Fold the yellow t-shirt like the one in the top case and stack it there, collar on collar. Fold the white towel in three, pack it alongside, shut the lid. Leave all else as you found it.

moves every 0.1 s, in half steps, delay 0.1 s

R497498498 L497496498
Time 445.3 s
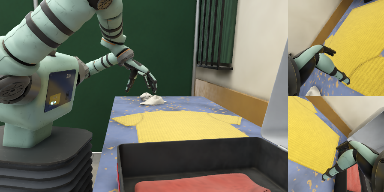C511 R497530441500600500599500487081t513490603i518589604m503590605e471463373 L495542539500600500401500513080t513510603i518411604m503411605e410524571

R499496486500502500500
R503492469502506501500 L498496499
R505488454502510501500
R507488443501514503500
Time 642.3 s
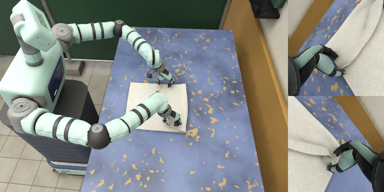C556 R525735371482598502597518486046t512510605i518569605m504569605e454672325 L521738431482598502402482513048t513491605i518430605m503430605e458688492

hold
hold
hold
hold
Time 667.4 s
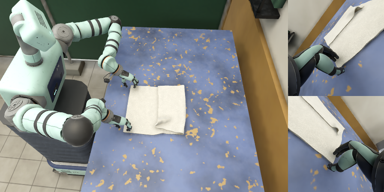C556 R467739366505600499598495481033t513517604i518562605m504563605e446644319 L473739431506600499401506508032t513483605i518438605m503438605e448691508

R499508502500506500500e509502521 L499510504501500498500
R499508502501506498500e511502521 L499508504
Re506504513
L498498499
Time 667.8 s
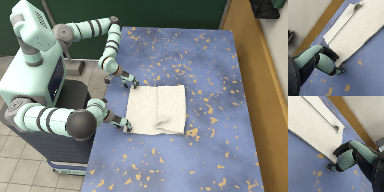C556 R467741367505600499597495477033t513517604i518562605m504563605e448644324 L473741431507600500401507508032t513483605i518438605m503438605e447692508

hold
hold
R498500499 L496498499
R498502499 L498500499
R498502499 L498502499
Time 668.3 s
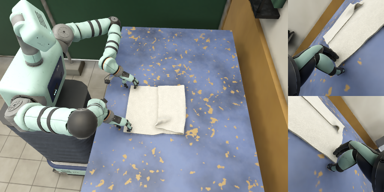C556 R467742367505600499597495477033t513517604i518562605m504563605e448644324 L473742431507600500401507508032t513483605i518438605m503438605e447693508

R498502499 L498504499
L498504499
R498502499i500501500 Lm501500500
R498504499 Lt500497500i500502500m501501500
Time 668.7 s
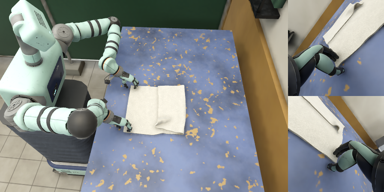C556 R467742367505600499597495477033t513517604i518562605m503563605e448645324 L473742431506600500401506508032t512483605i518438605m503438605e447693508

Rt501510498i500494499m500497499 Lt501490498i500506499m500503499
R498502499t502523494i499485497m500492498 Lt502482496i500511498m500506499
Rt504535486i499477493m500488496 L500502500t501500500i500501500m500501500
Rt503527488i499481493m500489497 Lt500507501i500497501
Rt498480506i501510503m500505503 Lt499510502i500495501m500498501
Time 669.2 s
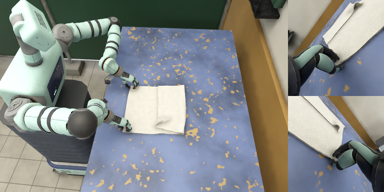C556 R467742367505600499597495477003t515537599i517551603m503554602e448645324 L474742431507600500401507508019t514475603i518444605m504442604e447693508

R498502499t498481506i501508503m500506504 L498502499t499501501i500499501m500499501
Rt497478505i502509503 Lt500492499i500505499m500502500
Rt499494501i501503501m500500501 Lt501482495i500512497m500506499
Ri501501501m500499501 Lt503470487i499520492m500511496
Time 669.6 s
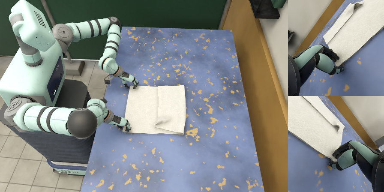C556 R467742367506600499597494477022t513522604i517556605m504556605e448645324 L473742431507600500401507508019t513475604i518444605m504442605e447693508

L498502499t503473486i499519492m500511496
R498504499t500500501 Lt502487495i500511496m500505499
R498502499t500501500i500501500 L498502499t503482491i500517493m500505499
Rt501512497i500494498m500497499 Li500518493
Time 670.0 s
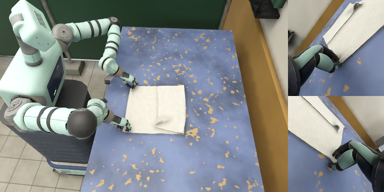C556 R467742367505600499597495477021t513521605i518555605m504555605e448645324 L473742431507600500401507508000t513461599i517450603m503450602e447693508

Rt502525491i499485495m500492497 L498504499t503485493i500517494
Rt504534484i499478491m500488495 L497504501t502491496i500514495m500503499
R496502499i499482492m500490496 Lt501496499i499510497m500501500
Rt502517491i499485493m500494498 Lt500500501i500508498m500499501
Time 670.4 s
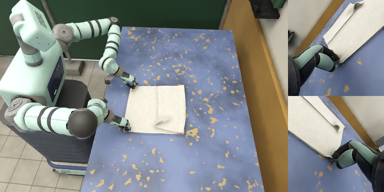C556 R467742367505600499597495477000t514542598i518544602m504546602e448645324 L474742431507600499401507508000t513459600i517450604m503452602e447693508

R498500499t499482507i498510504m500508504 Lt500503502i500506499m500498502
R500502500i496515505m500510505 Lt500505502i500504499
R500502500t500483507i498512504m500507504 L498504499t500503502i500506499
Ri499509503m500505503 L498504499t500502502i500505499
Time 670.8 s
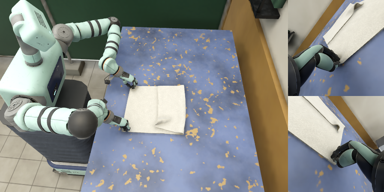C556 R467742367505600499597495477001t512535602i518547604m504549604e448645324 L473742431507600499401507508000t513463601i518449605m503451604e447693508

Rt501495502i500503502m500502502 Lt501492497i499510496m501502499
Rt502508498i499496499m500499500 Lt503480489i498518492m501507497
R499504497t504522490i499487494m500494497 Lt504477487i499520491m501508497
R499502497t506530481i499481489m500490495 Lt504478488i500519492
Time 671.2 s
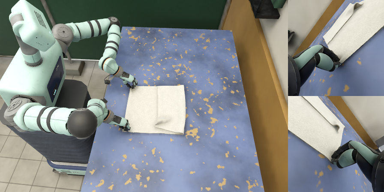C556 R467742367505600499597495477000t513540601i517545603m504547603e448645324 L473742431507600499401507508000t512463602i516452604m504452603e447693508

Rt505525484 Lt505474484i501522489m500509496
R498502499t506521486i499483491 Lt506472482i501523488m500510495
L497502501t506471481
R498496499t502491505i500504503m501500503 L498498499500500500500
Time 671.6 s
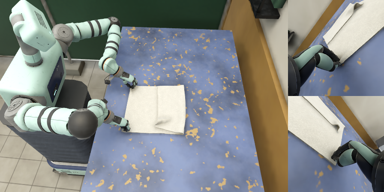C556 R467742367505600499597495477000t511545599i518542602m503545602e448645324 L473742431507600499401507508000t513462602i517453605m503455603e447693508

Rt502492505i500504503 Li499524487
Rt502495505i500502503m501499503 L498498499
Ri500498501m500497501 Lm501507497
Rt501500501i500496500m500496500
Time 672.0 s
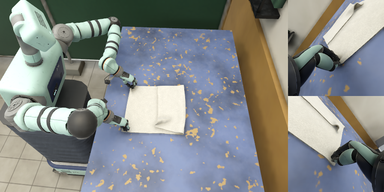C556 R467742367505600499597495477000t511540604i518545606m504544605e448644323 L473742431507600499401507508000t513461602i518453605m504457602e447693508

Rt501501501i500494499m500495500 Lt505471481m500506497
R498494499m500494499 Li498524487
R497486501t501496500i499502499m500503499
R497486501501504498500t501491500i499506500m500507499 Li498525487
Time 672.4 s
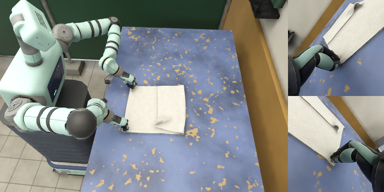C556 R467740367505600499597495477000t512539605i519544606m503542606e447643323 L474742431507600499401507508000t514461602i518453605m503459601e447693508

R497490503499508497500t501498500i499499500m500501499
R497492503499510497500t501494500i500502500m500503500 Lm501504498
R497492503500512496500t501496500i500501499 Lt505470480
R494492504498514495500t500490500i500508499m500508500 Li498525486m500504498
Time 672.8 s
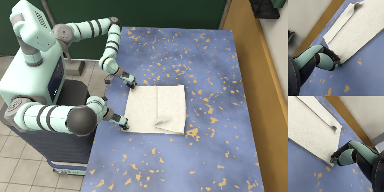C556 R467739367508600498595492470001t513533605i518546607m503547605e448643326 L474742431507600499401507508000t514461602i518453605m504460601e447693508

R493494506497514497500t500498500i500502499m500501500
R495494507497514497500t500495500i500506500m500504500
R495494507498514495500t500498500i500502500
R493496508500514496500t500492500i500508500m500508500 Lm501504498
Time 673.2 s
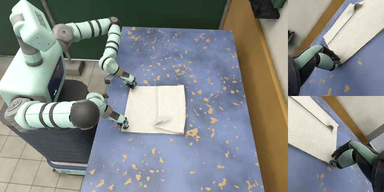C556 R466738369510599495591488460012t513527605i518552606m503552605e450643332 L474742431507600499401507508000t513461602i518453605m503460601e447693508

R493500506499514497500t500498500i500502500m500502500
R496502505499510497500t500494500i500506500m500506500
R497502503499508497500t500493500i500507500m500507500
R496506500
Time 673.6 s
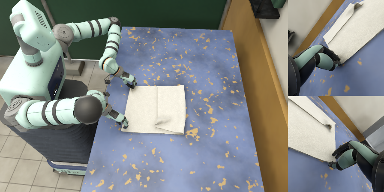C556 R465738370512599493587486452026t512520605i518559606m503559605e451644336 L474742431507600499401507508000t514461602i518453605m504460601e447693508

R498510499
R498512499
R498512499
R498506499
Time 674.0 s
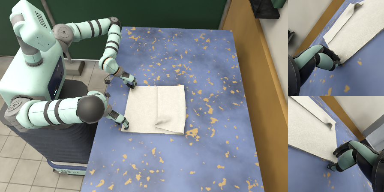C556 R465741370512599493587486452033t512517605i518562606m503562605e452646338 L474742431507600499401507508000t514461602i518453605m504460601e447693508

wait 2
Rt501500500i500499500m501499500
R498504499t501501500i500498500m501500500
Rm500498500
R501504498t501502500i500497500m500497500
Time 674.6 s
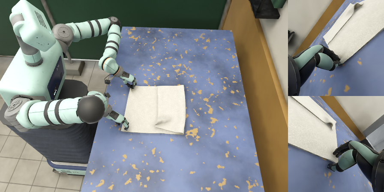C556 R465741370512599494587487452031t512518604i518561606m504562605e452646337 L473742431507600499401507508000t514461602i518453605m504460601e447693508

Rt501504500i500496499m500498500
Rt502517496i499488497m500495498
R501506498t503528491i499482494m500492497
R501504498t503525491i499485495m500492497
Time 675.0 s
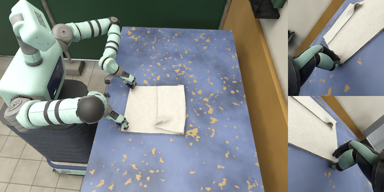C556 R465742370512599494587487452008t514532601i517549603m504556603e452647338 L474742431507600499401507508000t514461602i518453605m504460601e447693508

Rt503522490i500485494m500491498
Rt502514494i500488496m500494499
Rt501508498i499491498m500498501
Rt500504499i498493498
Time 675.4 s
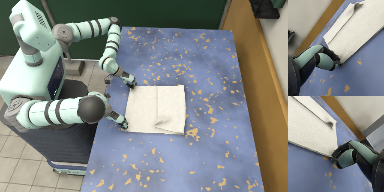C556 R465742370512599493587486452000t513536601i518549604m504549603e452647338 L474742431507600499401507508000t514461602i518453605m504460601e447693508

Rt500501500i499494499m500500501
R499502497t501500501i500495499m500500501
Rt501498501i500497499m500501501
Rt501506498i499493498m500499500
Rt502514494i499488496m500496499
Rt504523488i499482492m500493497
Rt505527483i498478488m500491496
Rt505528483i499477488
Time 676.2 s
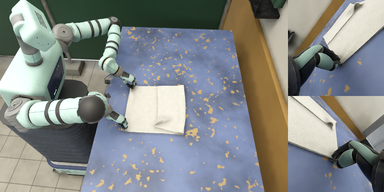C556 R465742370512599493587486452000t512536602i516547604m503545602e452647338 L474742431507600499401507508000t514461602i518453605m504460601e447693508

R499504497t506528483
Ri498476488m501496499
Rt506526483
Ri498476487m501496499
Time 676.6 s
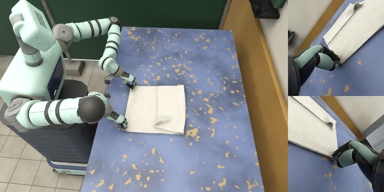C556 R466742370513599493586486452000t512541600i518546605m504540601e452647338 L473742431507600499401507508000t514461602i518453605m504460601e447693508

Ri497475486m500495498
R499504497t505524484
hold
Ri497475486
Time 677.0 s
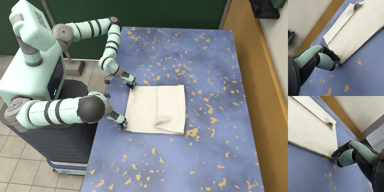C556 R465742370513599493586486452000t512542600i518546605m503539601e452647338 L473742431507600499401507508000t514461602i518453605m504460601e447693508

Rt505525484
Ri497474486m501496498
R499502497m501495498 L500496500
R501496498501498503500 L501490498
R501488498501496503500t505526483i497473485 L501484498
R501482498501494503500t505526482 L501478498
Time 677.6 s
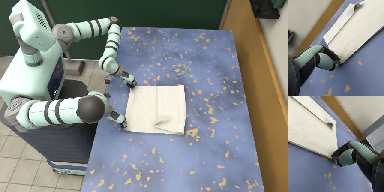C556 R466741370512599494587487453000t513543600i518545605m504540602e452646337 L474741431507600499401507508000t514461602i518453605m504460601e448692508

R500476500501494503500m500494497 L500476500
R503472499501494503500t505525483 L500476500500498500500
R503478499501496503500 L501478498
R500488500 L501486498
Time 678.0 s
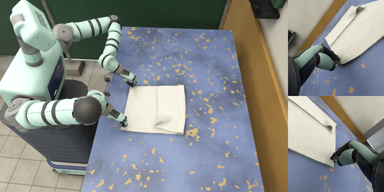C556 R467737370510599495589488456000t513544600i518540604m504540602e450642333 L474736431507600499401507508000t514461602i518453605m504460601e448689508

hold
R498498499m500493496
Rt505524484i497480488m500493497
Rt504520486i498483491m500495498
R498498499500498500500t502511492i499490495m500499500
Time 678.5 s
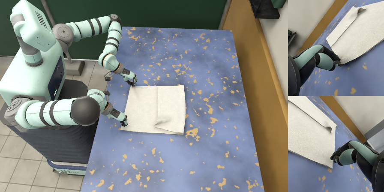C556 R467736370510599495589489456000t512545600i518540604m504540602e449641333 L475735431507600499401507508000t514461602i518453605m504460601e449689508

Rt500494500i501502501m499505503
R496500500500498500500t499484502i503511503m499510504
R496500500502496501500i504511504
R497500501501496503500t499482502i503514504m499513504
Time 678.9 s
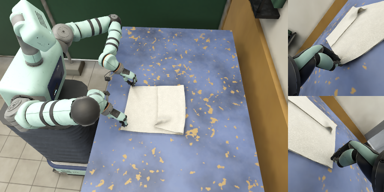C556 R466736370510599495590489458000t512539600i519545606m503544604e449642333 L475735431507600499401507508000t514461602i518453605m504460601e449689508

R498502499501496503500t499491501i501505501m500506501
R498502499500494500500t501491501i500507499m500507500
R498500499500494500500t501497501i499503499m500503500
R498500499502496501500t501493501i499510499m500507499
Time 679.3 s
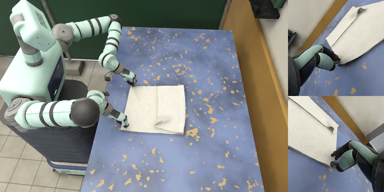C556 R466737371509600496592490462018t511523602i520554608m502555606e449642332 L475735431507600499401507508000t514461602i518453605m504460601e449689508

R498502499502496501500t501499501i499502499m501501500
R496502499499496502500t501494501i499505499m501506500
R496502499499496502500t501497501i499502499m500503500
R497500501502496501500t501493501i499507499m500507499 L498496499
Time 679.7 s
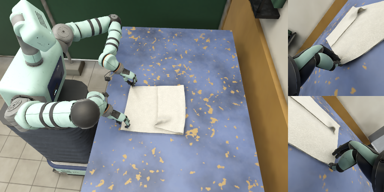C556 R466738370508600497593492464029t512519604i518560606m503560606e449642331 L475735431507600499401507508000t514461602i518453605m504460601e449689508

R497500501502496501500t501498500i499502499m500502499
R498500499t501494501i500505500m500506500
R498502499500498500500t500496500i500504500
R498506499
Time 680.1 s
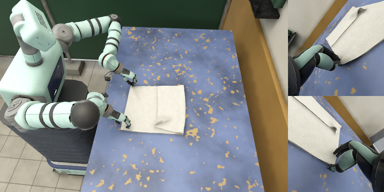C556 R466739371507600498594492466040t513513605i518565606m503565605e449643330 L475735431507600499401507508000t514461602i518453605m504460601e449689508

R498508499
R498508499
R498508499
hold
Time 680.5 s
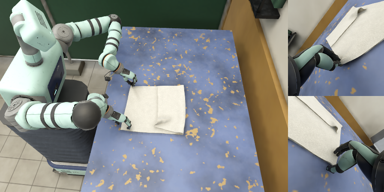C556 R466741371507600498594492467044t513511604i518568606m503568605e450645331 L475735431507600499401507508000t514461602i518453605m504460601e449689508

hold
hold
R499498497
R499502497
R498504499
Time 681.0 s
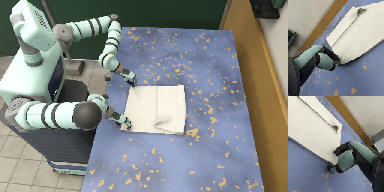C556 R466742371507600498594492467044t512511604i518568606m503568605e450645331 L475735431507600499401507508000t514461602i518453605m504460601e449689508

R498504499t500502500i500499500m500499500
Rt501504500i500497500
Rt501512499i500492499m501496499
Rt502523496i500486497m501492498
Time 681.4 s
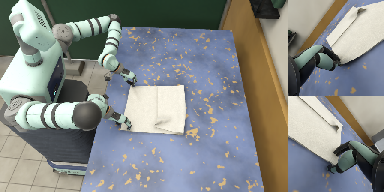C556 R466742371507600498594493467040t512513604i518565605m503566605e450645331 L475735431507600499401507507000t514461602i518453605m504460601e448689508

Rt504535489i499479494m500488497
R498500499t503529489i499482494m500488497
Rt501511496i500491498m500492499
R496500499t499498502i500499501m500497501
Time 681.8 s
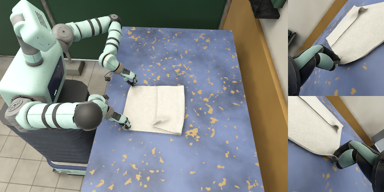C556 R466742371507600497594492467001t515539598i517550602m504554602e451646331 L475735431507600499401507508000t514461602i518453605m504460601e449689508

R498502499t499491504i501502502m500501502
R498502499t498490504i500503502m500501502
R498504499
Rt499495502
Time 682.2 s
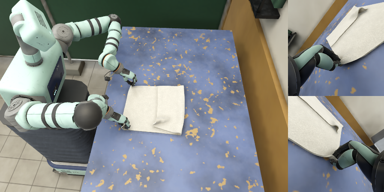C556 R466742371508600497594492467010t513530603i517551604m504554604e451646331 L475735431507600499401507507000t514461602i518453605m504460601e449689508

hold
Rt500496501i501504501m500502501
R498504499t500492501i501507501m500504501
R498502499t500489502i500509502m500507502
Rt500489502i500509502
Rt500489501i500508501m500507501
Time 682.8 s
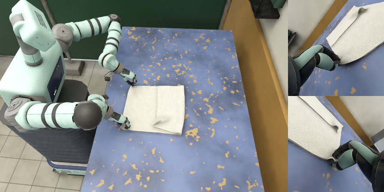C556 R466742371508600497594492467019t513525603i517556605m504557604e451646331 L475735431507600499401507508000t514461602i518453605m504460601e449689508

Rt500489501i500507500
Rt499489501m500505501
Rt499493501i500502500m500502501
Rt500501500i500498500m500499500
